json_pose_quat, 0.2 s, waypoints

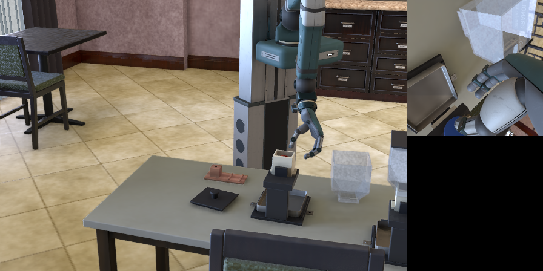R 406 -231 892, 16 -78 -61, 75 50 -44, 43, tips 15 18 124, 24 76 125, 6 76 126. Base. Camera 1693 -1330 1585, -81 46 -36, 50 87 -1
{"arm": {"position": [0.406, -0.231, 0.892], "rotation": [0.248, 0.342, 0.828, -0.368], "gripper": 0.043, "thumb": [0.015, 0.018, 0.124], "index": [0.024, 0.076, 0.125], "middle": [0.006, 0.076, 0.126]}, "base": [0.000, 0.000, 0.000]}

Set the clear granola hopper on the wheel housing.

{"arm": {"position": [0.412, -0.223, 0.894], "rotation": [0.188, 0.459, 0.813, -0.303]}}
